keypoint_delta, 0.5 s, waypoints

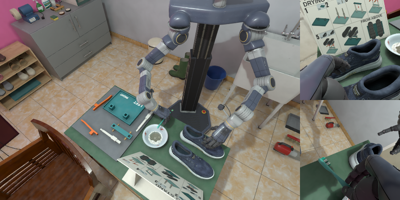R 44 943 548, 0 100 -9, 99 -2 -15, 2, tips 17 38 124, 18 57 126, 3 53 124, -12 48 121, -28 52 109. L 291 902 403, -35 91 24, 55 -1 84, 92, tips 15 7 124, 21 -100 125, 4 -100 125, -12 -101 122, -28 -101 104. Base. Camera 1039, -4 80 60, 100 5 0

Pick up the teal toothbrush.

R481465485486498492468497475t498529486i502477489m501491495r500500499l500500500 L500533501497499496502499503t500500500i500501501m500499500r500500500l500499500 B500500500
